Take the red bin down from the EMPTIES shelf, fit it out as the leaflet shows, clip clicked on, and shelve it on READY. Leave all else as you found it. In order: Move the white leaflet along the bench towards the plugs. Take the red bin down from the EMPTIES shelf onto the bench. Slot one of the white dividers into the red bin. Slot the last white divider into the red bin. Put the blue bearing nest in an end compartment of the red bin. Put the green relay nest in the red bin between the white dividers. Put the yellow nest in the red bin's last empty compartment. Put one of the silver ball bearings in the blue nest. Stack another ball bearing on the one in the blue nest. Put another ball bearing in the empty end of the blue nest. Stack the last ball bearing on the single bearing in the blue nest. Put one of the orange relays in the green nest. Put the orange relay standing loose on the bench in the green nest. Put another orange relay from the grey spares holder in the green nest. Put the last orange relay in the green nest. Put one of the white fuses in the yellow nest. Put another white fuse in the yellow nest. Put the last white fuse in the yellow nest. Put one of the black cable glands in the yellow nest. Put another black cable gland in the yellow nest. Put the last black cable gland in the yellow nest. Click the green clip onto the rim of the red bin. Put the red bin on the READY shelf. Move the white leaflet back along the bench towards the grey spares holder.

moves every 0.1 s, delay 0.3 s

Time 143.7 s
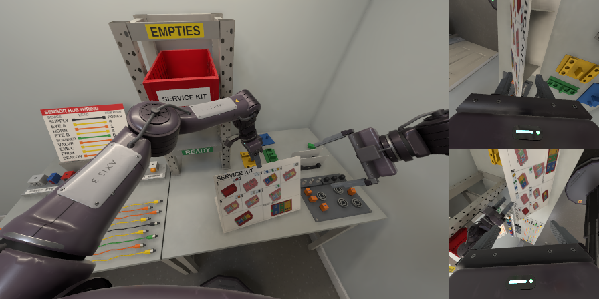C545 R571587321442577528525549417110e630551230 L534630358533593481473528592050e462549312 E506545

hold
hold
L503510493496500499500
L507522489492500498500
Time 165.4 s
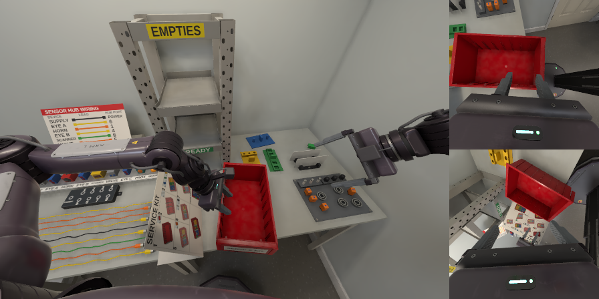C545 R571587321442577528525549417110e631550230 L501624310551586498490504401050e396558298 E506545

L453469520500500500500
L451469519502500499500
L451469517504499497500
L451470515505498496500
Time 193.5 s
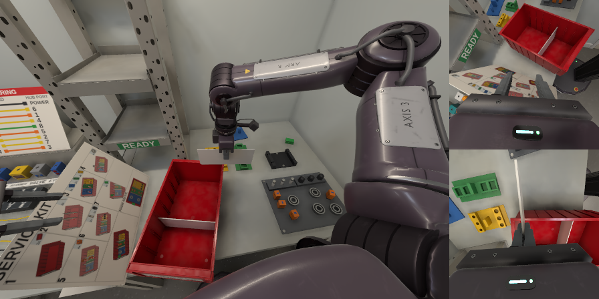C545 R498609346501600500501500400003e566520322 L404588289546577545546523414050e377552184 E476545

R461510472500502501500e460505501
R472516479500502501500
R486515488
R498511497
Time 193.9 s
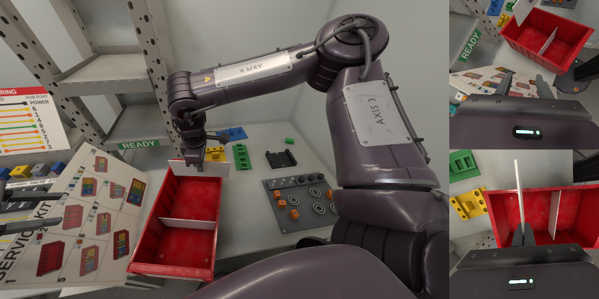C545 R476609331501600500496500400003e547519324 L404588289546577545546523414050e377552184 E476545

R502506500
R502503500500500500500
hold
hold
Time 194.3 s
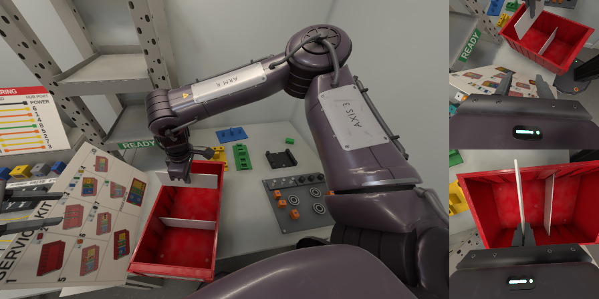C545 R468615325501600500494500400003e539522325 L405587289546577545546523414050e377552185 E476545

hold
hold
hold
hold
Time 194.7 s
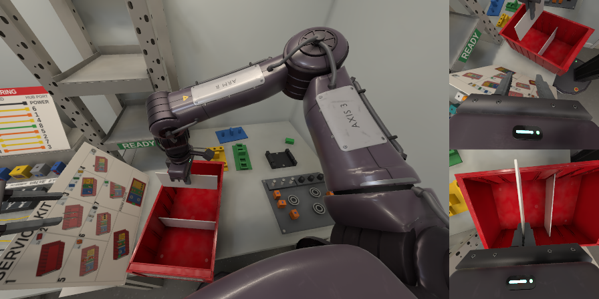C545 R468616325501600500494500400003e538522325 L404587289546577545546523414050e377552184 E476545

R502499500
R503499501
hold
R503500500
hold
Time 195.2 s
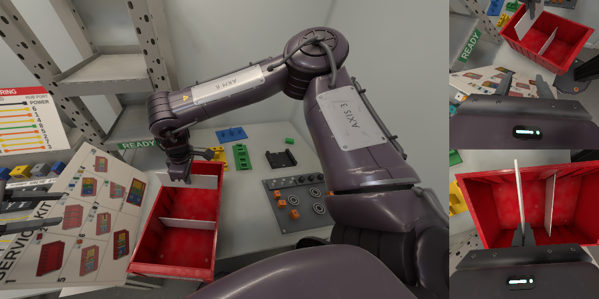C545 R468616325501600500494500400003e538522325 L404587289546577545546523414050e377552184 E476545

hold
R500510498
R499520498500501500500
R500523499
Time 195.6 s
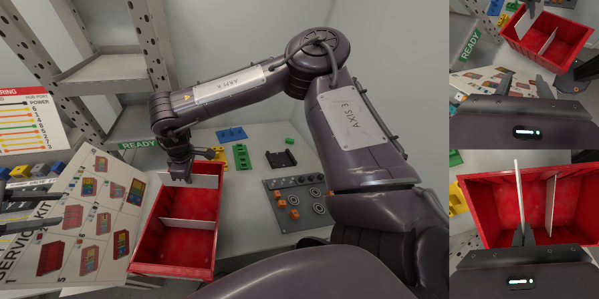C545 R468616326501600500494500400003e539522325 L404587289546577545546523414050e377552184 E476545

R501522499
R501521499e493511503
R502520499e493509502
R501518499e494509502
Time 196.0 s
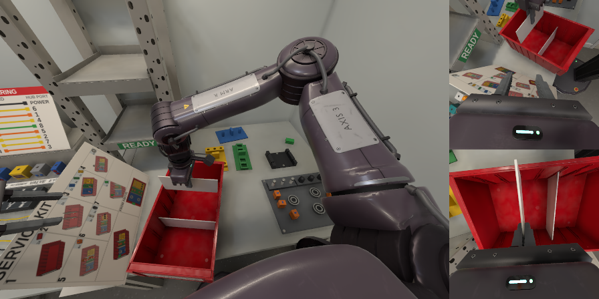C545 R468623325501600500493500400003e537527327 L404587289546577545546523414050e377552184 E476545

R501516499
R501514499
R501514499
R501517498
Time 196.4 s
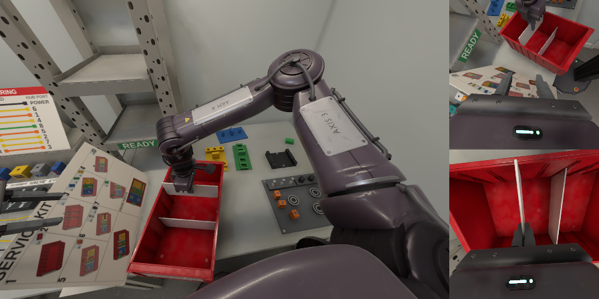C545 R468633325501600500493500400003e535531328 L404588289546577545546523414050e377552184 E476545

R502518498
R502518497
R502521497
R502523498
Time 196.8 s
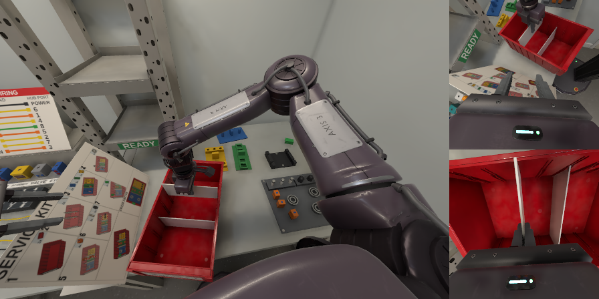C545 R467636326500600501493501400003e533533329 L404588289546577545546523414050e376552186 E476545

R502524500
R503526501
R500499502500500500500 L499501503
hold
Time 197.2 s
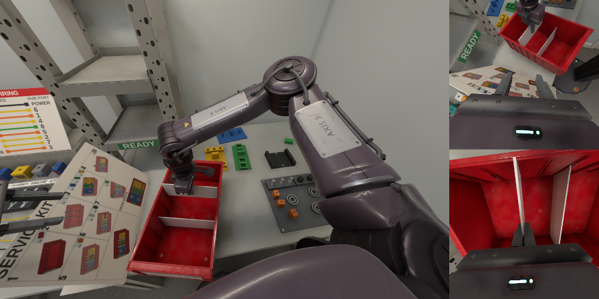C545 R466636327500600501493501400003e532534330 L404588290546577545546523414050e376552187 E476545

R500489501501500500500
hold
R501494500
R502498498
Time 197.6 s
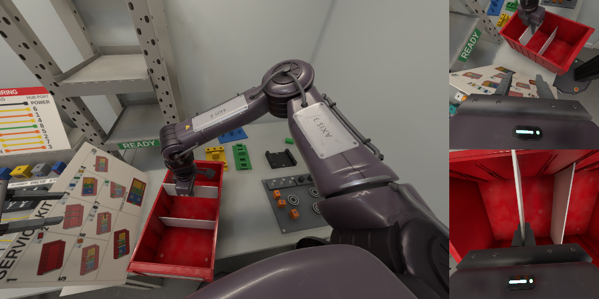C545 R467639326500600500493500400003e533535329 L404588290546577545546523414050e377552186 E476545

R502495499
R502494499
R501495499
R501496499
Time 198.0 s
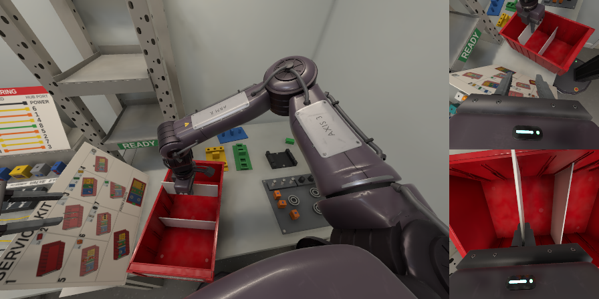C545 R467636326501600501493501400003e534533328 L404588289546577545546523414050e377552184 E476545

hold
R502498500 L502499499
R502499500
hold
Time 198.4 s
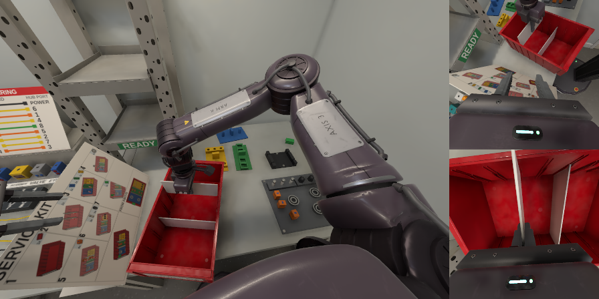C545 R467634326500600501493501400003e534532328 L404588289546577545546523414050e377552184 E476545

R502500499
R502502499
R503504499499500501500
R502505500
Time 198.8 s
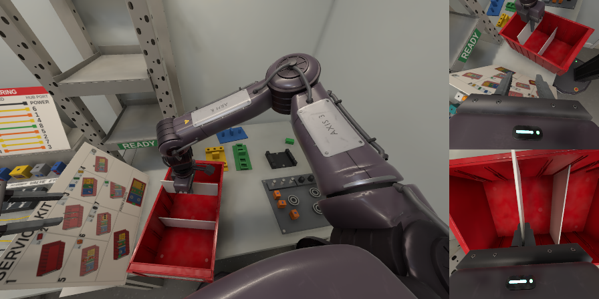C545 R467634326500600501493501400003e534532328 L404588289546577545546523414050e377552184 E476545

R502506500
R501506499
R501506499
R501506499
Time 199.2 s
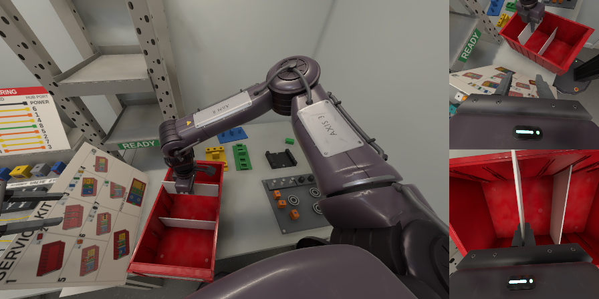C545 R467636326500600500493500400003e535533328 L404588289546577545546523414050e377552184 E476545

R502505499
hold
R502500500
hold
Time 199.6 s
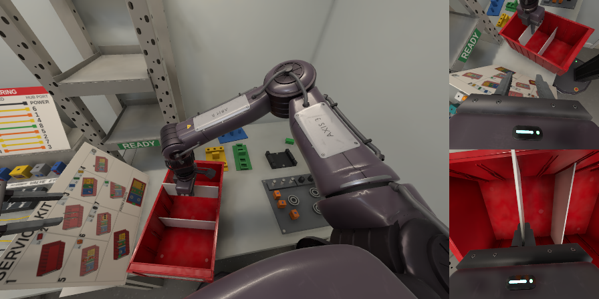C545 R467639326500600500493500400003e534535329 L404588289546577545546523414050e377552184 E476545

hold
R501508499
R501517499
R501520500e491509500
R501519500
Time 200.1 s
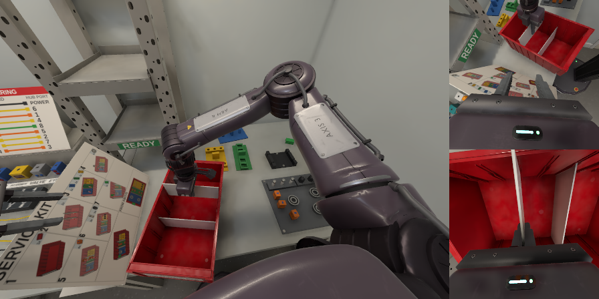C545 R467639326500600500493500400003e534536329 L404588289546577545546523414050e377552184 E476545

R501518499
R502518499
R502517499
R501514500
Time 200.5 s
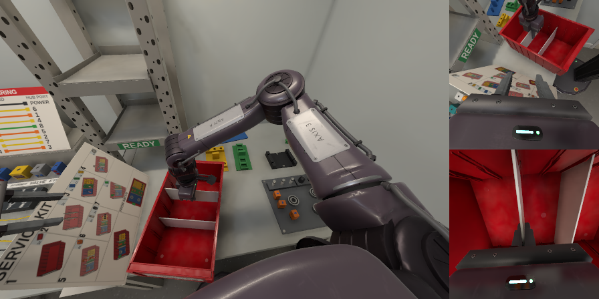C545 R468649326500600500493500400003e532540329 L404588289546577545546523414050e377552184 E476545

R501510500
R501506499
hold
hold
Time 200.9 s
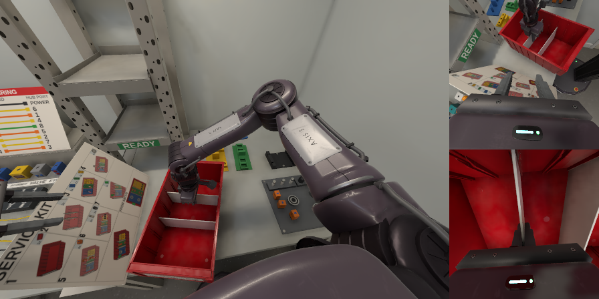C545 R467656326500600500493500400003e530545330 L404588289546577545546523414050e377552184 E476545

hold
R501500499
R501502499500500500522
hold
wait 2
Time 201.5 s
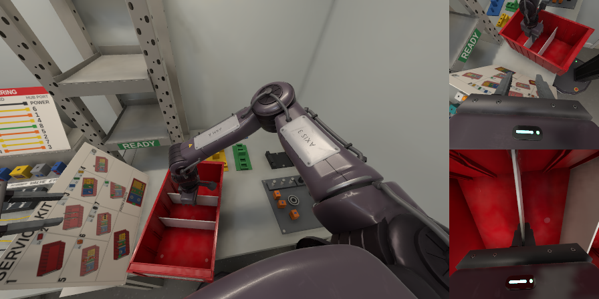C545 R467657326500600500493500400003e530546330 L404588289546577545546523414050e377552184 E476545

hold
hold
R502497500
R502482500
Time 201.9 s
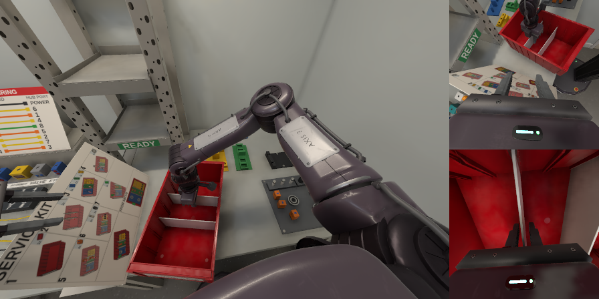C545 R467658326500600500493500400025e529546330 L404588289546577545546523414050e377552184 E476545

R501466500
R501460499e506475497
R502459499
R502459499
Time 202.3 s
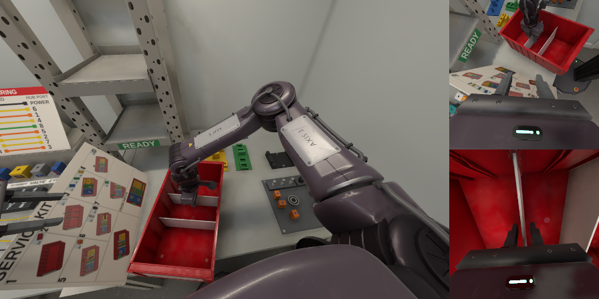C545 R468654326500600500493500400025e531545330 L404588289546577545546523414050e377552184 E476545

R501460499
R501464500
R501469500e503483495
R501478499e501487496
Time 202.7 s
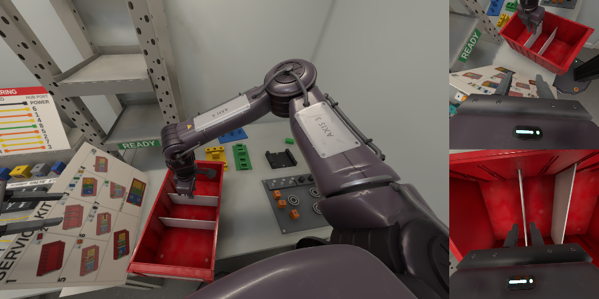C545 R468636326499600500493500400025e535534329 L404588289546577545546523414050e377552184 E476545

R502487499e500493497
R502495499
hold
R501499500
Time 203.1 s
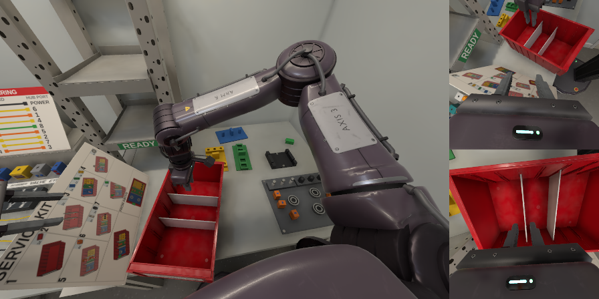C545 R467623326500600500493500400025e537527327 L404588289546577545546523414050e377552184 E476545

hold
hold
B500497508
B500492523
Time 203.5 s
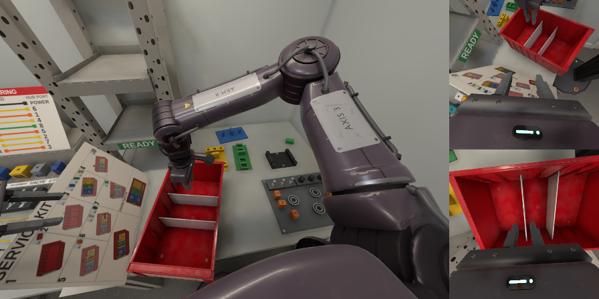C545 R468622326500600500493500400025e538526326 L404588289546577545546523414050e377552184 E476545

B500486539
B500481551
B500478561
B500476566
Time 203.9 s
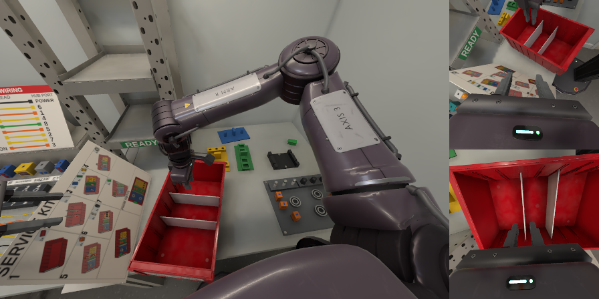C545 R468622326500600500494500400025e538526326 L404588289546577545546523414050e378552184 E476545

B500476568
B500477565
B500480558
B500483547
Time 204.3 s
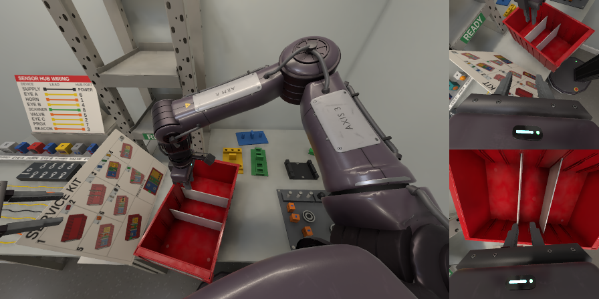C545 R468622326500600500493500400025e538526326 L404588289546577545546523414050e377552185 E476545

B500488534
B500494518
hold
hold
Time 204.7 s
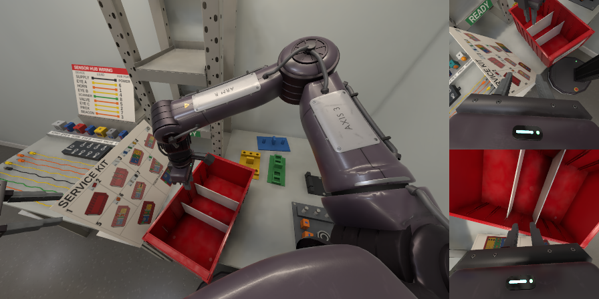C545 R467622326500600500494500400025e537526326 L404588289546577545546523414050e377552184 E476545

hold
hold
hold
R521494516505511500500
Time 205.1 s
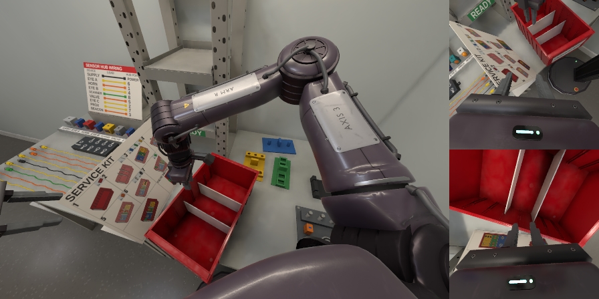C545 R467622326500600500493500400025e537526326 L404588289546577545546523414050e377552184 E476545

R540490532510522500506
R548493538510523501500e540497501
R549498538509520502500e539499499
R548501538509519502500e538503498
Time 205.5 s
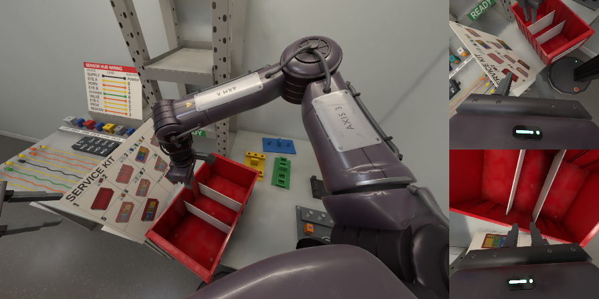C545 R471621329500600503487503401025e541525327 L404588289546576545546523414050e378552184 E476545

R547503538508518502500e537506497
R547505537508517502500e536508496
R547505537508517503500e536509494
R548506537508516504500e536511492
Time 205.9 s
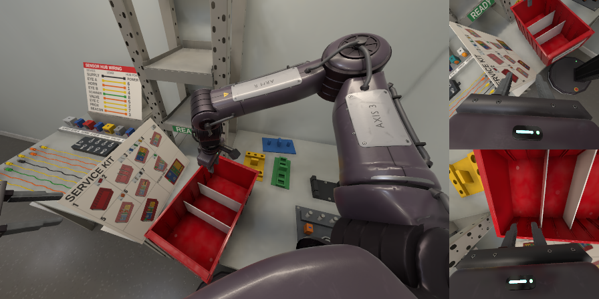C545 R491619346501598517455516412031e559525326 L404588289546577545546523414050e377552184 E476545

R548506537508516504500
R547507537508516504500e532521492
R547508537508516505500e532524490
R547509537508516505500e529525489
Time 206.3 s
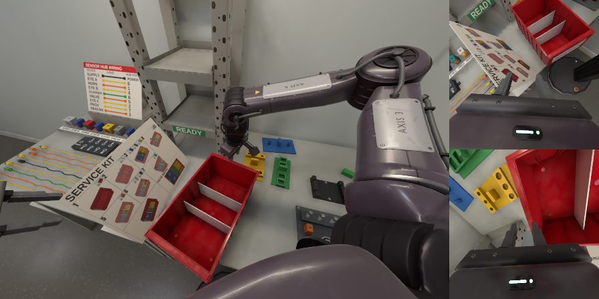C545 R512622363502596528433522429031e576529323 L404588289546577545546523414050e377552184 E476545

R546509537509515506500e526524488
R546510537509515506500e523524488
R546511536508515507500
R546513535509515507500
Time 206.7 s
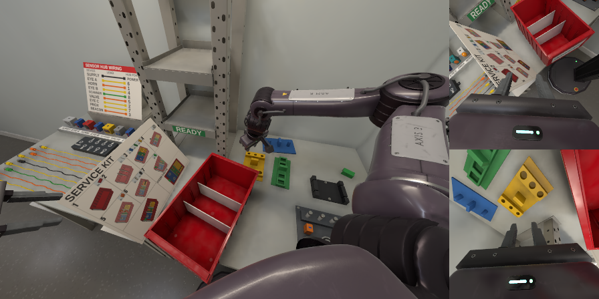C545 R532625380503592539416524451031e591539318 L404588289546577545546523414050e377552184 E476545

R544513536509515508500
R543515536509515509500
R541517535510515509500
R535518529509514509500
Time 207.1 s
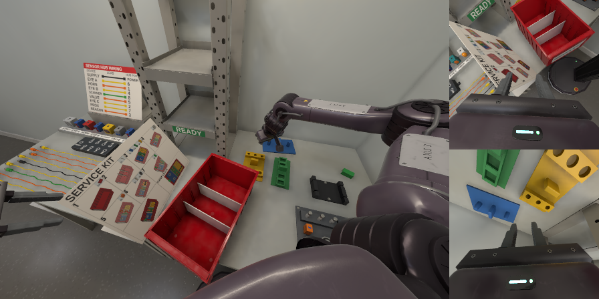C545 R553632397505587549405519475031e600548313 L404588289546577545546523414050e377552184 E476545

R527519523508512509500e495507506
R516515515507508507500
R507510508505505504500
R502506503503503502500
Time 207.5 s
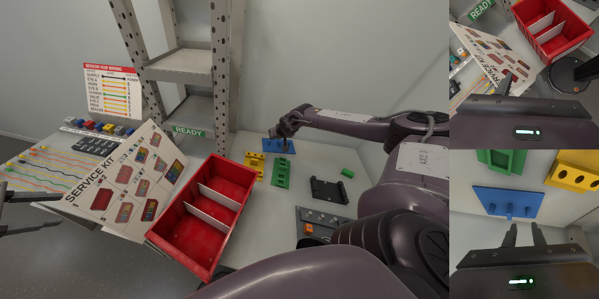C545 R571639412506581558400508499031e602553311 L404588289546577545546523414050e376552184 E476545

R500503501
R499500499500500501500
hold
hold
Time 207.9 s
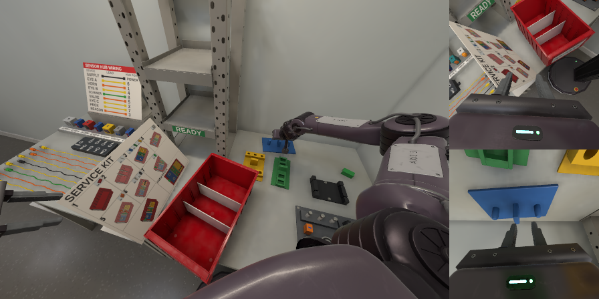C545 R577645417507577564400501509031e601555312 L404588289546577545546523414050e376552184 E476545

R500499499
R502500500
R509507502501501500500
R516515504501502500500
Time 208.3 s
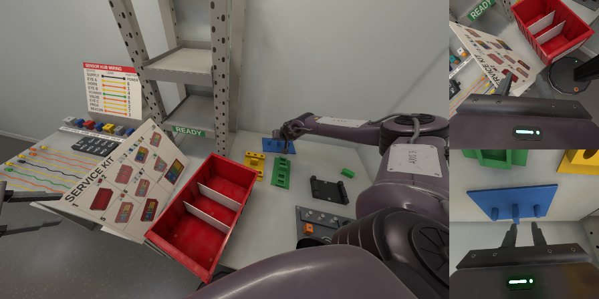C545 R576645417506577564400500509031e601555312 L404588289546577545546523414050e376552184 E476545

R513518508
R506516511
R502513510
R501510508500501500469
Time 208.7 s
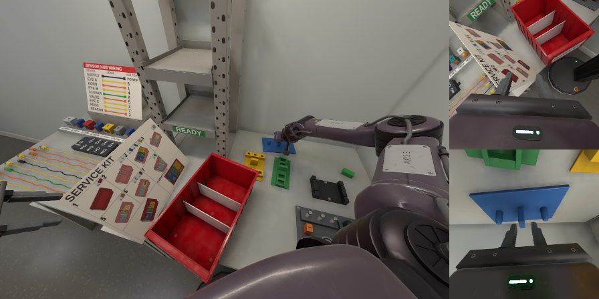C545 R581650419507577564401500511031e600556313 L404588289546577545546523414050e376552184 E476545

R501506505
R501503502
hold
R500499499
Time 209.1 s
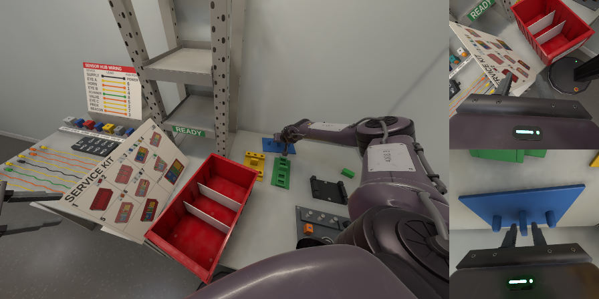C545 R582656424508577564401500512031e594560317 L404588289546577545546523414050e377552184 E476545

hold
hold
hold
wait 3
R498498499
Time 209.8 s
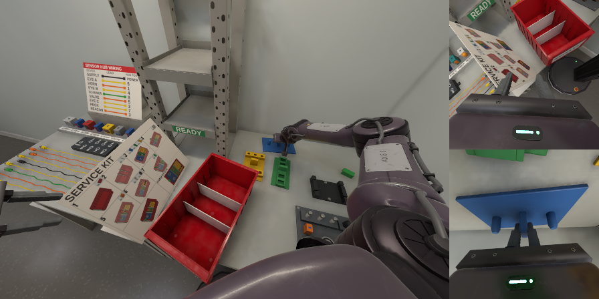C545 R582657424508577564401500512014e593561318 L404588289546577545546523414050e376552184 E476545

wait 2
R499498498
hold
R500497498
R500482499
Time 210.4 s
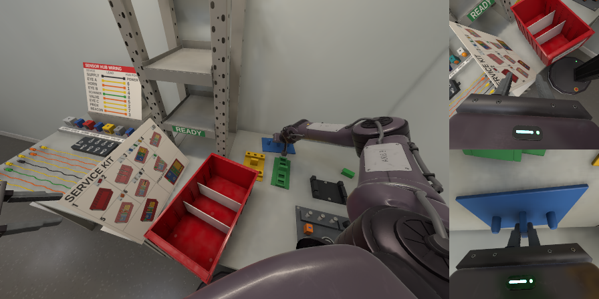C545 R582657424508577564401500512014e593561318 L404588289546577545546523414050e376552184 E476545

R500463498500499500500
R503457491500493500500
R507462482500484500500
R506473472500477500500
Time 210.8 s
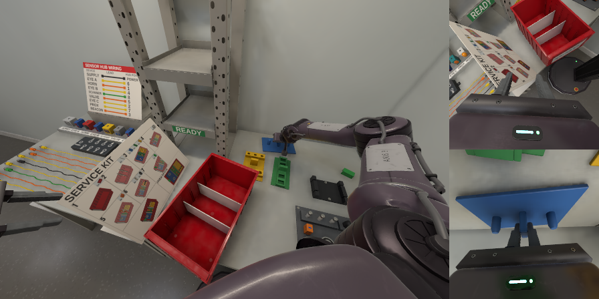C545 R582654424508577564401500512014e594559317 L404588289546577545546523414050e376552184 E476545

R500484466501473500500
R494491461501472500500
R490493458500472500500
R486494456500471500500
